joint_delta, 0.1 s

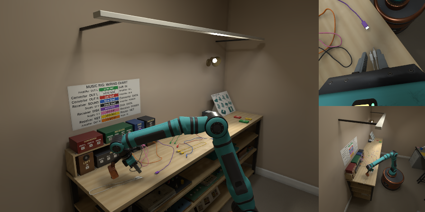R joints -32 16 91 -14 101 -26, 638 294 66, -27 -44 -86, -85 53 0, 28. Camera -101 1122 733, 55 -80 -24, -82 -57 -1

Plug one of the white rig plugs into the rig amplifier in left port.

R495505512499490498500
